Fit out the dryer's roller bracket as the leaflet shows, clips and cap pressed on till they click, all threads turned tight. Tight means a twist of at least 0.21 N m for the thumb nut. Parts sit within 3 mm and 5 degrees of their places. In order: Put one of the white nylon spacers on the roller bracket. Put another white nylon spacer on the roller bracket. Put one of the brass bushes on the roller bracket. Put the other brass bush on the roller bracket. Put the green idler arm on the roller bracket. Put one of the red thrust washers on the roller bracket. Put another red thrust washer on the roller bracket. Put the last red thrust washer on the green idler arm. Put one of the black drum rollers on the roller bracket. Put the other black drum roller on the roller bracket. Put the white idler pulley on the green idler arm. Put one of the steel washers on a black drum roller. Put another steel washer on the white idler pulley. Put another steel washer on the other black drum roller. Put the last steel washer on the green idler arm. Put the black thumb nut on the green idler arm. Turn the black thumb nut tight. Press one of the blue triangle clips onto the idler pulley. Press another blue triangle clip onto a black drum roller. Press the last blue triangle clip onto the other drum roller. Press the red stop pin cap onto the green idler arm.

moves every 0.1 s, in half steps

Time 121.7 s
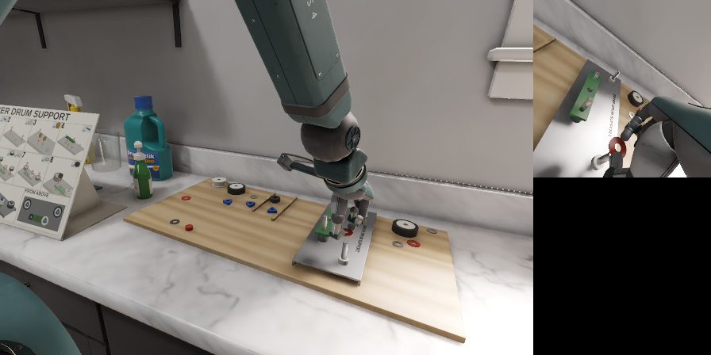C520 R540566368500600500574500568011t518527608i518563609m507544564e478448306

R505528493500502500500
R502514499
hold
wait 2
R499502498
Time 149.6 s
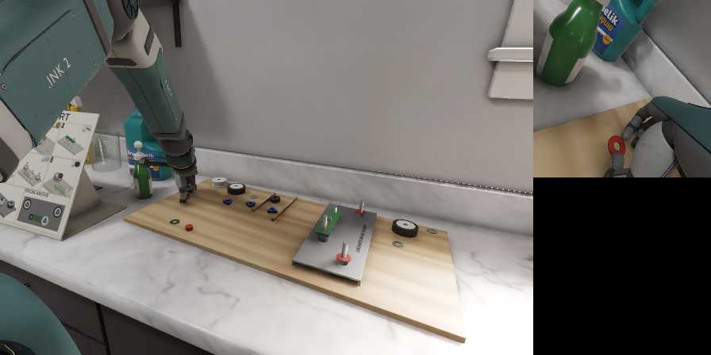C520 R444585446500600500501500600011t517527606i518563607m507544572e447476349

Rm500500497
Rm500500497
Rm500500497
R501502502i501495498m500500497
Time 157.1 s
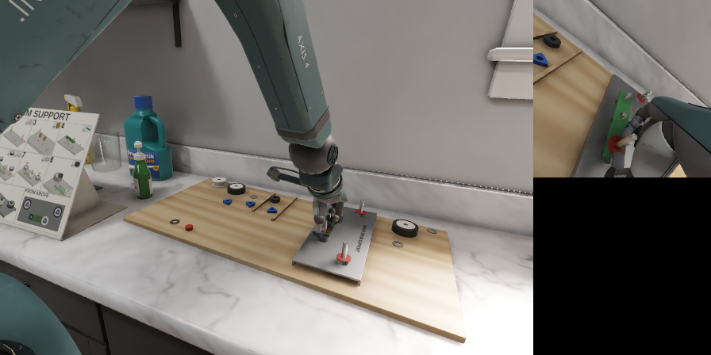C520 R535576388500600500564500576012t517528607i518564608m507545564e482456319

Rt499494501i499506500
Rt500492500i499509500m500499505
Rt500493500i499508500m500500506
Rt500498499i499506500m500500506
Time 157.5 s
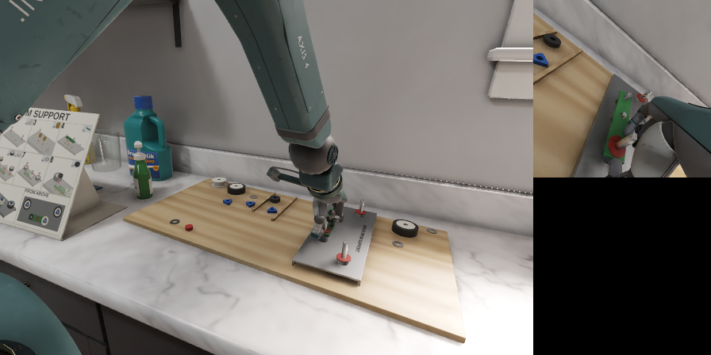C520 R535576388500600500564500576024t516519607i517573607m507544569e482457319

R502498499t500501499i499504500m500500505
R502488499m500499504
R500474500t500501500i500499500m500499503
R500452500i500497500
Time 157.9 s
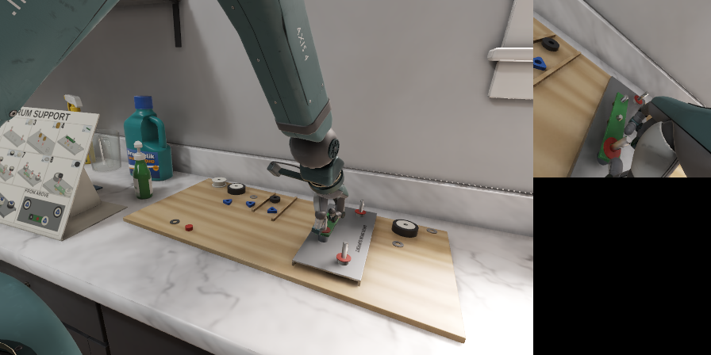C520 R535573388500600500564500576023t516521606i516575607m507543573e481455318

R500436500
R503438500i500498500
R507450502
R521470507498502501500
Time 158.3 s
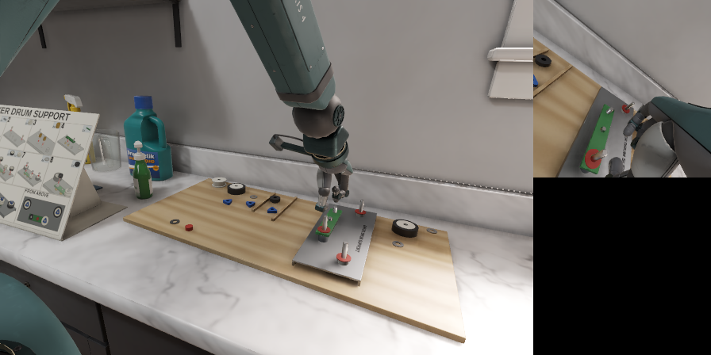C520 R537560388500600500565500576021t516521607i517572607m507543574e477450313

R529488511498504501500
R525504509
R517510505
R508508501502502499500
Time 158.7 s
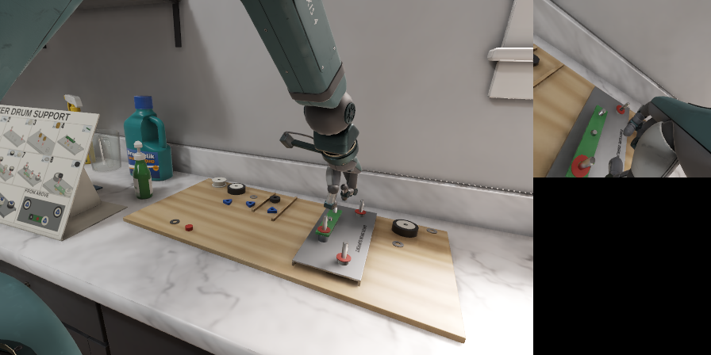C520 R541560390500600500566500575021t516521607i517572607m507543574e479452314

hold
R502500499500500500500
hold
R500500500
hold
Rt501499503i500504506m499500504
Rt502490513i501514515m498505523
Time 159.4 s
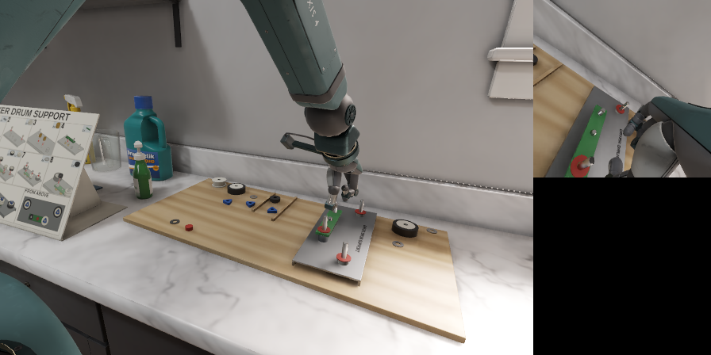C520 R541561390500600500566500575022t516521607i516573609m506543575e480452314

Rt501478517i503525516m498528544
Rt499471512i506524510m501552543
Rt500478504i506516502m502552525
Rt498489499i504507499m501536506
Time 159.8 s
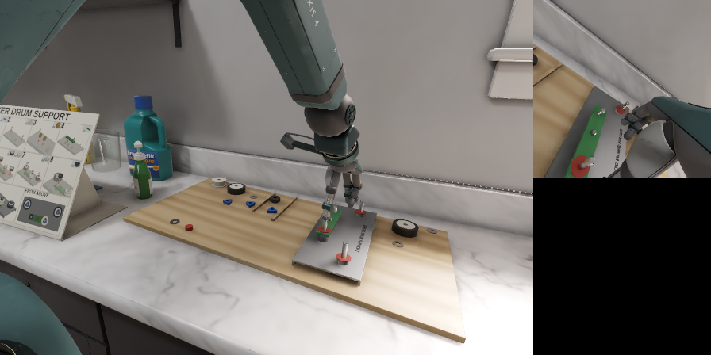C520 R541561390500600500566500575089t517492624i522603625m506589625e480452314

Rt498496499m500517500
hold
hold
R500490500t500509501i500496500m500494500
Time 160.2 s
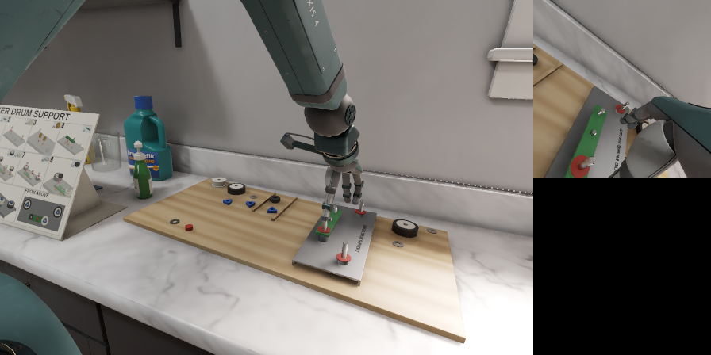C520 R541561390500600500566500575096t515488623i523602625m506606625e480452314

R504480502t500511501i500490500m500488500
R517470505500502500500t500514500m500488500
R530468509500504500500t500505500i501495498m500489500
R545476515500504500500t500505500i501500499m500495500
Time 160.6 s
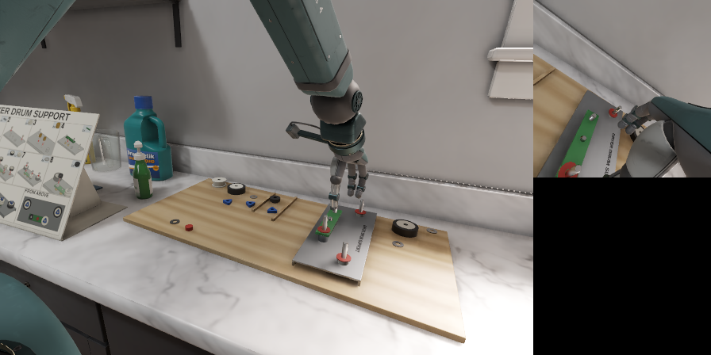C520 R545555391500600500567500574074t515502624i524591626m506592625e480452313

R558490518500506500500i500501500m501500500
R575498525500506500500t500509500i500498500m500499500
R591500528500508500500t500501500i500496500m500498500
R598500530502508499500t500507500m500495500
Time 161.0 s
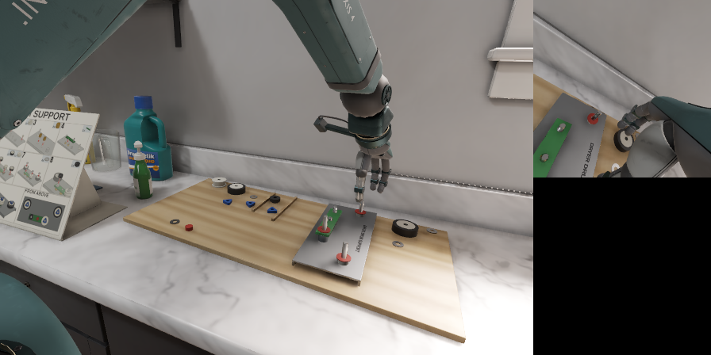C520 R560554396499600499571501571067t515508624i524590625m506590625e488459318

R598502530502508499500t500497500i500499500m500499500
R589508529502506499500
R581518525502506499500
R569538520
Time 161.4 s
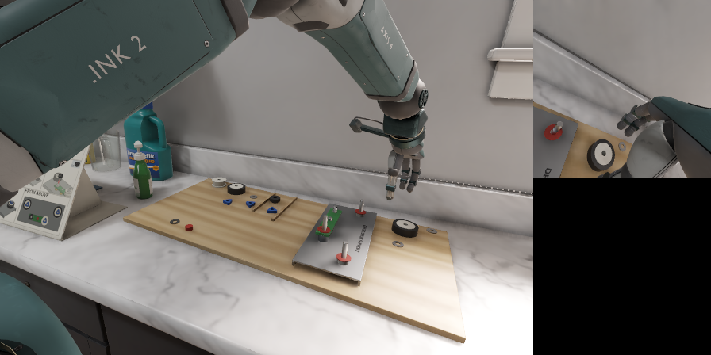C520 R580555403499600500574501567068t515506624i524588625m506588625e499473325

R554558516502502499500
R533566510502502499500
R517562505
R506546501
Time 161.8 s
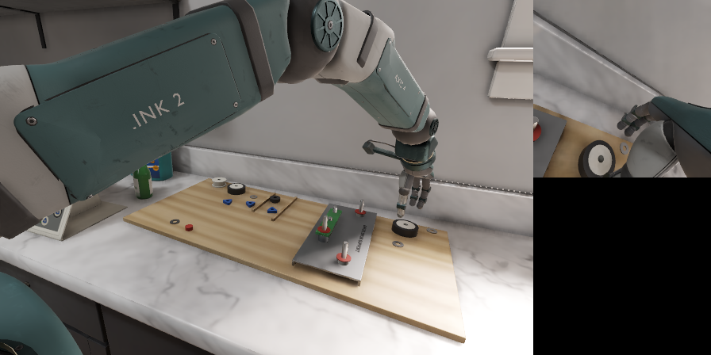C520 R588568405500600500576500566068t515505624i524588625m506589625e506486329

R502530499
R500514500
R500504500
hold
hold
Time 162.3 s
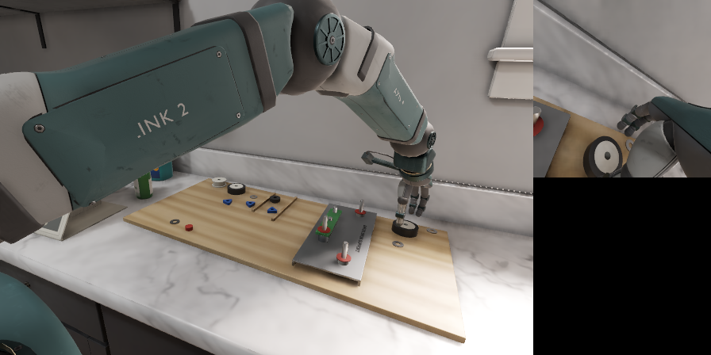C520 R588572405500600500575500566068t515505624i524588625m506589625e506488329

R499508498
R499518498
R500526500
R500528500
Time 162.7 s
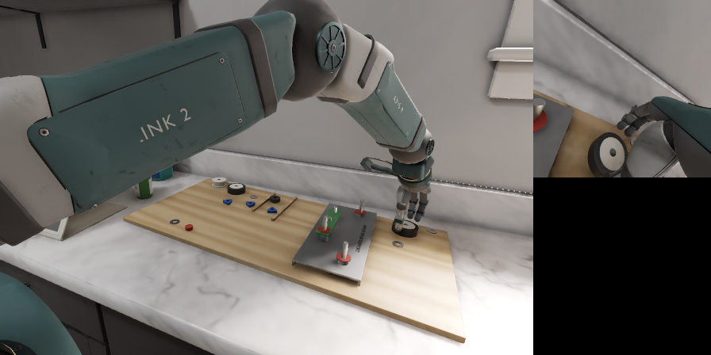C520 R588577405500600500575500566068t515505624i524588625m506589625e507490330

R500522500
R500516500
hold
hold
